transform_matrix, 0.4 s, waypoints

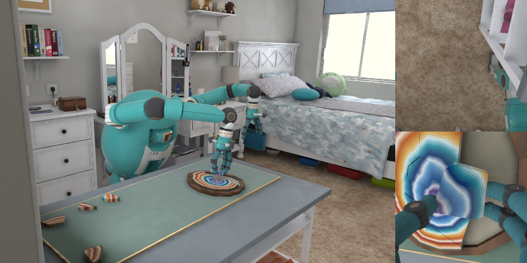R 596 -55 65, -1 -18 -98, -9 98 -18, 42, tips 0 -31 145, 12 30 147, -12 28 147. L 428 406 110, 0 0 -100, 0 -100 0, 126, tips 0 75 145, 12 -74 147, -12 -74 147. Base. Camera 1456 -1085 575, -67 70 -25, 71 70 2
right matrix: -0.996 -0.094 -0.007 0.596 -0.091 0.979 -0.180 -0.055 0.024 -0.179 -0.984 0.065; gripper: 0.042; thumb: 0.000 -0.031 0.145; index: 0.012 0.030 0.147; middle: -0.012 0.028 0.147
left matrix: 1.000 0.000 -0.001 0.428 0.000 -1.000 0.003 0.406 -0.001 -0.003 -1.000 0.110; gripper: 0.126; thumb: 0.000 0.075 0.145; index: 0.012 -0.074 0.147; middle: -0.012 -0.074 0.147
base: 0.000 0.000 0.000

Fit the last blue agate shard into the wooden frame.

right matrix: -1.000 0.011 0.005 0.610 0.010 0.980 -0.197 -0.051 -0.008 -0.197 -0.980 0.065; gripper: 0.028; thumb: 0.000 -0.020 0.143; index: 0.012 0.021 0.146; middle: -0.012 0.021 0.145
left matrix: 1.000 0.000 0.000 0.427 0.000 -1.000 0.000 0.406 0.000 0.000 -1.000 0.109
base: 0.000 0.000 0.001
